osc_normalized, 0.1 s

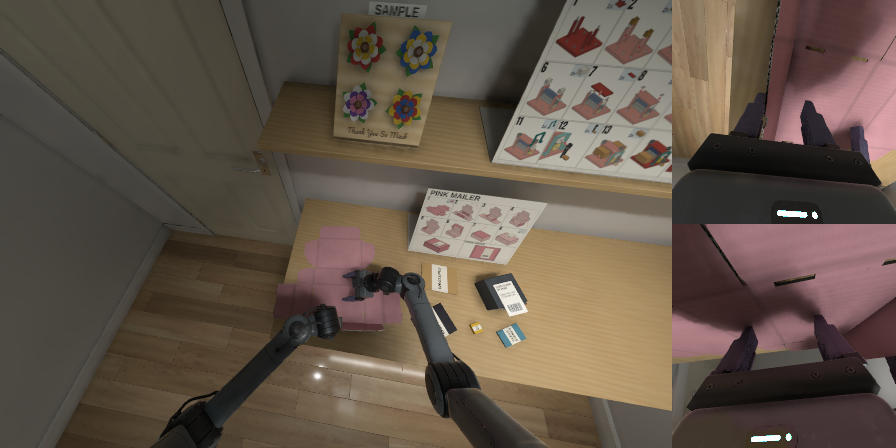R 404 -43 21, 2 65 -76, -100 3 0, 80. L 274 26 71, 6 0 -100, 100 -4 6, 51. Base. Head 0 63. Camera 223 0 945, 45 0 -89, 0 -100 0

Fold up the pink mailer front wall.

[0.000, 0.000, 0.000, 0.000, 0.000, 0.000, -0.70, 0.076, -0.003, 0.003, 0.000, 0.000, 0.000, -0.06, 0.000, 0.000, 0.000, 0.000, 0.000]
